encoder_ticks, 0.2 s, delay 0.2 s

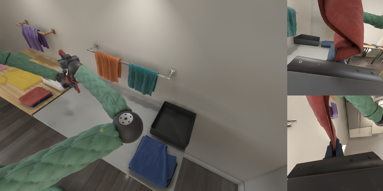R joints 99 39 -97 110 -127 2 -137, 793 103 524, 34 94 -8, -94 34 0, 7. L joints 99 38 -131 91 -143 -66 45, 784 77 282, -19 -97 13, -98 19 -1, 4. Torso joints 737. Base. Camera 288 -693 1011, 66 26 -70, 45 -89 9
3179,2489,946,3303,604,2066,490,7,3173,2484,553,3084,424,1295,2555,4,737,0,0,2048

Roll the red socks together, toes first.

3177,2489,948,3304,604,2067,490,4,3190,2443,531,3037,363,1212,2611,0,737,0,0,2048
